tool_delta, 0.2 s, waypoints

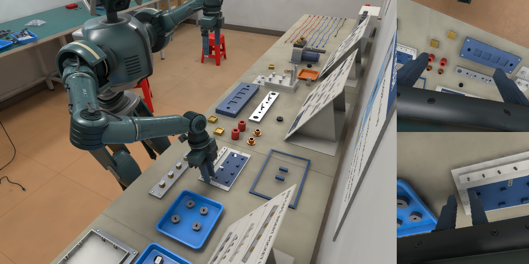R 14 690 669, 21 97 -13, 51 1 86, 22. L 40 403 1092, 0 100 0, 39 0 92, 110. Base. Camera 725, -2 60 80, 100 3 0

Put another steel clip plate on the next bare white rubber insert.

R500500500500516500500 L500500500
